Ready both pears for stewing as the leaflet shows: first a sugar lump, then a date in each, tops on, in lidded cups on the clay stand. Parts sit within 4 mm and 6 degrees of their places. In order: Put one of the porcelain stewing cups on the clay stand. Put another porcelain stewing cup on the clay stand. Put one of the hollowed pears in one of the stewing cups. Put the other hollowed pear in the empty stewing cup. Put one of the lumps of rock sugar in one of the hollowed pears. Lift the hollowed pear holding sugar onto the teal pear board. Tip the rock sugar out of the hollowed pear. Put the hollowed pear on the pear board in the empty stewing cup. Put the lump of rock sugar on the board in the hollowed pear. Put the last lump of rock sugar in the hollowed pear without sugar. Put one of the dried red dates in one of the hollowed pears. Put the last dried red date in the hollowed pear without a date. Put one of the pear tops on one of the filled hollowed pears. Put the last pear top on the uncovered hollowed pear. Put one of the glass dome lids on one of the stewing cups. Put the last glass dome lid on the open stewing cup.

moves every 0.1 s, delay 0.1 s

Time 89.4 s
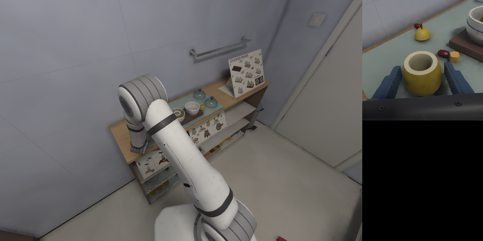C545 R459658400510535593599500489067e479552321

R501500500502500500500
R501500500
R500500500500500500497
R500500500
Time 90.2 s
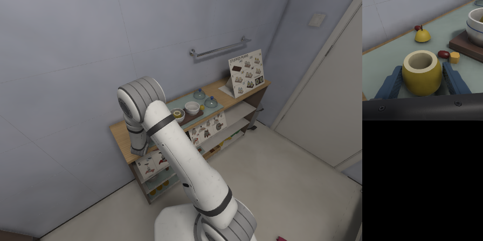C545 R459658401510532594599500489059e477553321

R500500500500500500497
hold
R500500500500500500497
hold
hold
R500500500500500500497
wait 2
R500496500500501503500
R499493501500502507500
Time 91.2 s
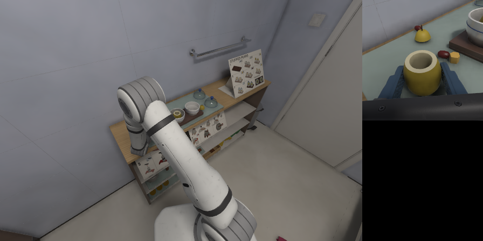C545 R459658401510532594599501489055e477553321

R498493503500504512500
R497496505499506516497
R497497506499507517500
R496497507499507518500
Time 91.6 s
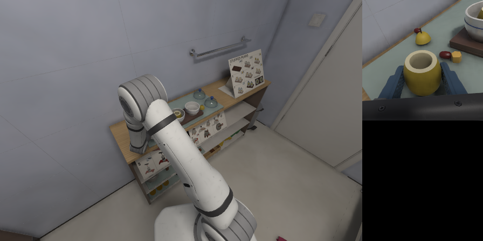C545 R459656402510534593597516484054e479551321

R496497507499507518500
R496496507499507518500
R495496508499507517500
R494496508498507517500
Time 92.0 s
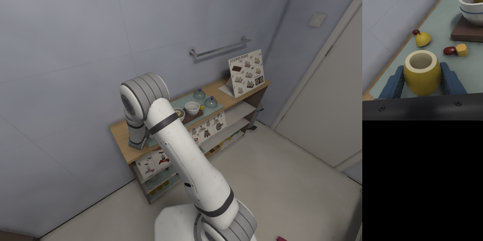C545 R457655405510539592585544472054e480550321

R494497509498507517500
R494497509498508518500
R494498509498508517500
R494498509498509517500
